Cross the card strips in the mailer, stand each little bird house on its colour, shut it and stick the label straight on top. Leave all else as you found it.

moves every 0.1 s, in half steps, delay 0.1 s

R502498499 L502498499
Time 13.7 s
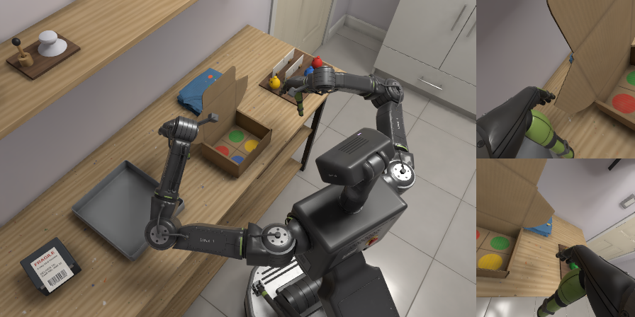C555 R556763493501600499450501586096t515488623i521606624m504606625r487607622l472604602e636746489 L459766448500600501551500414096t515512623i521394624m504394625r487393622l472396602e456761365

L502482499
L502456499
L504440499
L504442499
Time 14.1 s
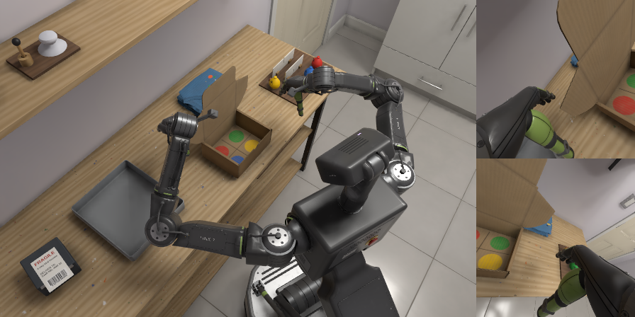C555 R556763493501600499450501586096t515488623i521606624m504606625r487607622l472604602e636746489 L459760448500600501551500414096t515512623i521394624m504394625r487393622l472396602e456759367

L502460499
L502482499
hold
hold
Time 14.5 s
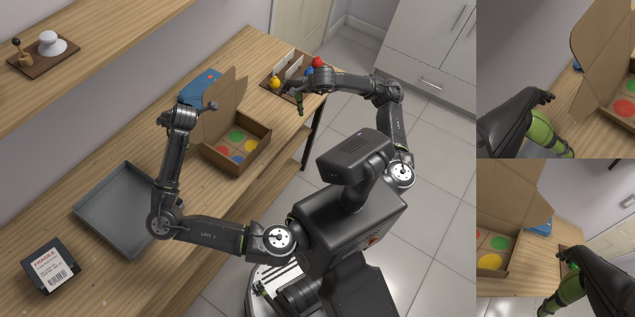C555 R556763493501600499450501586096t515488623i521606624m504606625r487607622l472604602e636746489 L460754448500600501551500414096t515512623i521394624m504394625r487393622l472396602e457755371

hold
hold
L503496497
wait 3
B500498505
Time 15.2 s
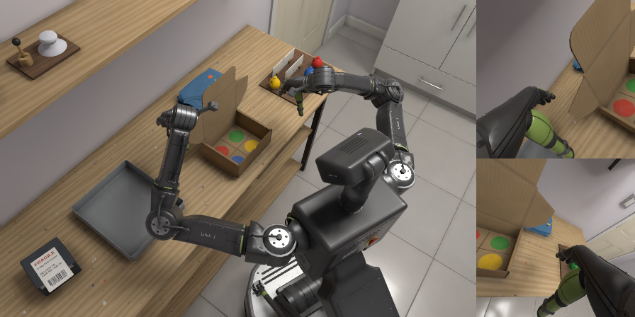C555 R556763493501600499450501586096t515488623i521606624m504606625r487607622l472604602e636746489 L460753448500600501551500414096t515512623i521394624m504394625r487393622l472396602e457755370

B500493517
B500487534
B500482548
B500478559
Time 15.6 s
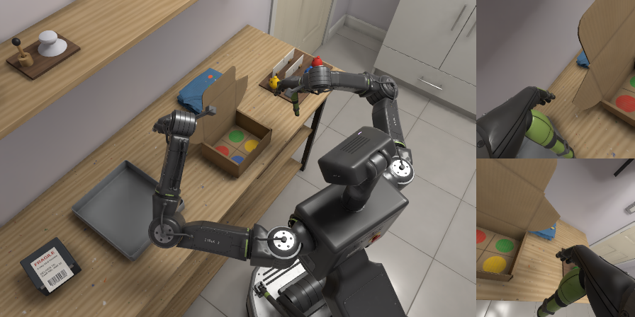C555 R550763493501600499443501582096t515488623i521606624m504606625r487607622l472604602e632746493 L458754440500600501557500418096t515512623i521394624m504394625r487393622l472396602e460755365

B500475565
B500474566
B500476563
B500479556
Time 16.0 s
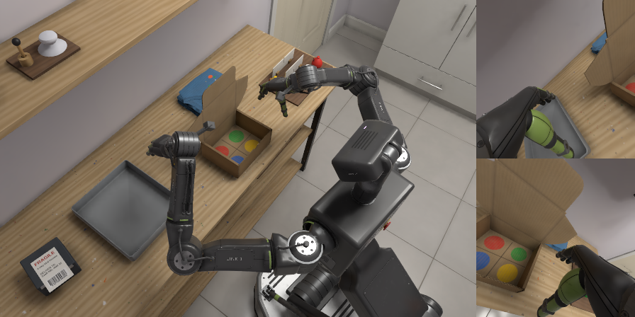C555 R537763489501600500428501570096t515488623i521606624m504606625r487607622l472604602e617746505 L457753420500600501572500430096t515512623i521394624m504394625r487393622l472396602e473755347

B500484544
B500489528
B500495512
hold
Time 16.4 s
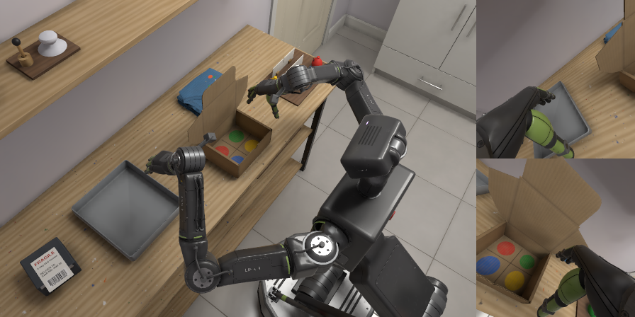C555 R530763486501600500421501561096t515488623i521606624m504606625r487607622l472604602e605746512 L458753408500600501580500439096t515512623i521394624m504394625r487393622l472396602e484755335

hold
hold
hold
hold
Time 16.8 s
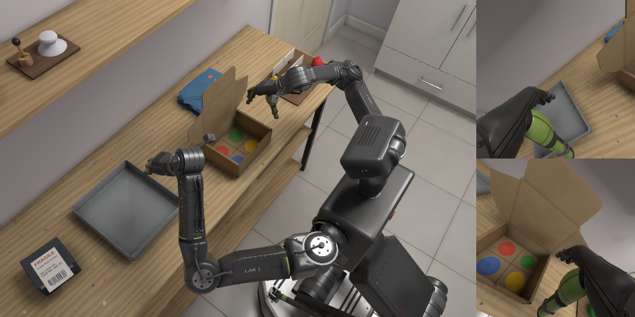C555 R530763486501600500421501561096t515488623i521606624m504606625r487607622l472604602e605746512 L458754408500600501579500439096t515512623i521394624m504394625r487393622l472396602e485755335

hold
Ri501500500r500494501l500499500
Ri502500500m501500500r500467498l502482507
Rm502500500r502438474l505451500
Ri502500500m502500500r502443453l507437475
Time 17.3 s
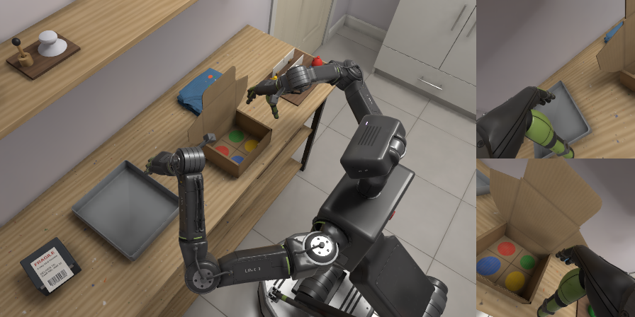C555 R530763486501600500421501561096t515488623i522605624m504606625r487597623l472600604e605746512 L458753408500600501579500439096t515512623i521394624m504394625r487393622l472396602e485755335

Rr503467451l505454453
Rr502492470l503481460
Rr500499490l500499479
Rl501500496
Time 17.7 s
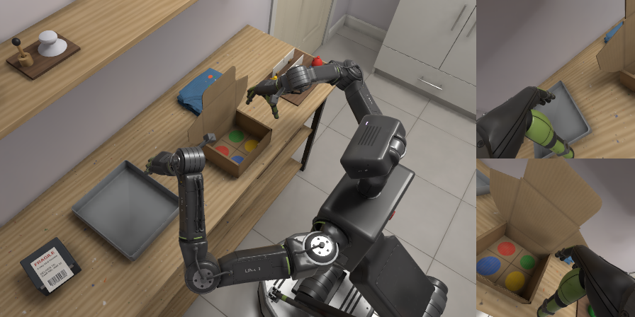C555 R530763486501600500421501561096t515488623i524605624m506606625r490540572l478538567e605746512 L458753408500600501579500439096t515512623i521394624m504394625r487393622l472396602e485755335

Rr500501496l501501496
R501500496496500501500l500501497
R501502489492500502500l500501498
R499504484486502502500r500500499e505502503
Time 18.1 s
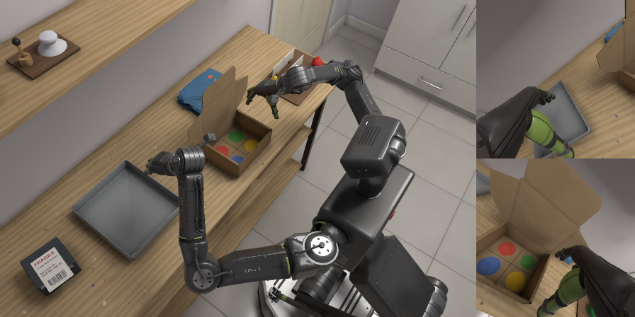C555 R530764486501600499421501561096t515488623i524605624m506606625r490540567l479539560e605746512 L458753408500600501579500439096t515512623i521394624m504394625r487393622l472396602e485755335

R499506477478502505500e511496503
R497506470471504507500e514500504
R498506461464506507500e514502504
R498504454456508505500e514504504
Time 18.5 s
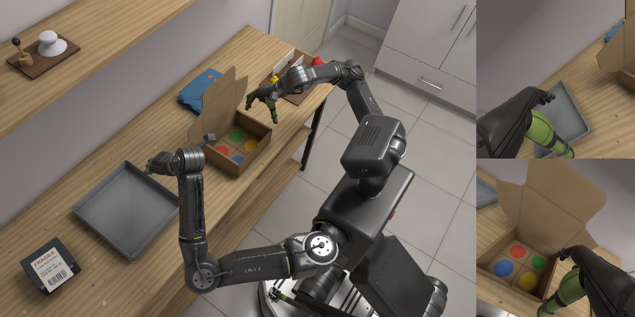C555 R529765480497599483422508562096t515488623i524605624m506606625r490540566l479539560e607746513 L458754408500600501579500439096t515512623i521394624m504394625r487393622l472396602e485755335

R498500448449510505500e516506505
R499494444440514504500e521506506
R502484439434518502500e523502506
R502472439426522498500e525506507
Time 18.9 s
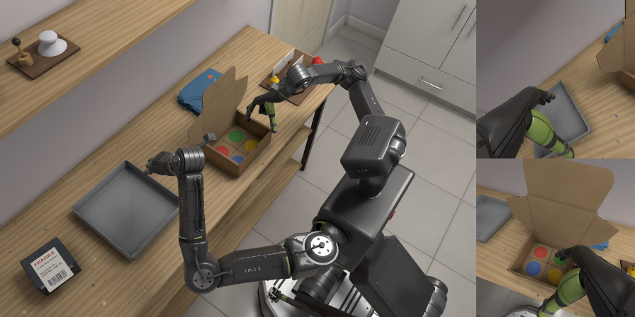C555 R527765467491585448426529561096t515488623i524605624m506606625r490540566l479539560e611747514 L458753408500600501579500439096t515512623i521394624m504394625r487393622l472396602e485755335

R502462441419526494500e525510507
R501450449411530490500e531508507
R500436458405532485500e533506506
R496426474399536479500e531510505
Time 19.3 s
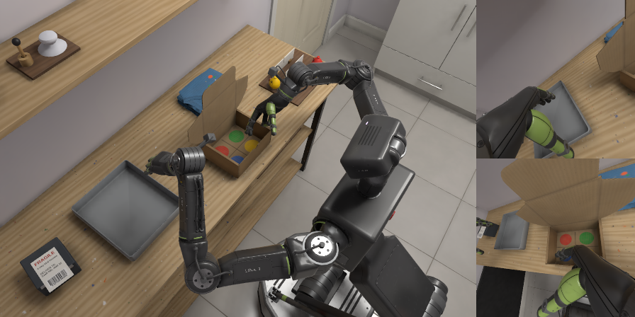C555 R526756453478541411439566545096t515488623i524605624m506606625r490540566l479539560e616748515 L458753408500600501579500439096t515512623i521394624m504394625r487393622l472396602e485755335

R492418494393538473500e535512506
R488414516387538468500e535508504
R483416539382540464500e537508503
R478424563379540460500e539508503
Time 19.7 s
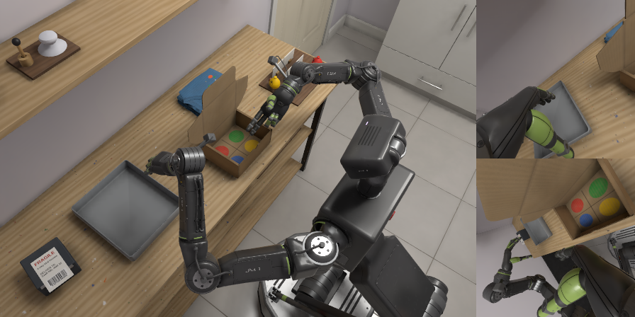C555 R523735451452473417462592493096t515488623i524605624m506606625r490540566l479539560e624750516 L458753408500600501579500439096t515512623i521394624m504394625r487393622l472396602e485755335

R477436589376538457500e536510501
R480454609371536456500e538512501
R481476627370536459500e537508499
R482494644371538463500
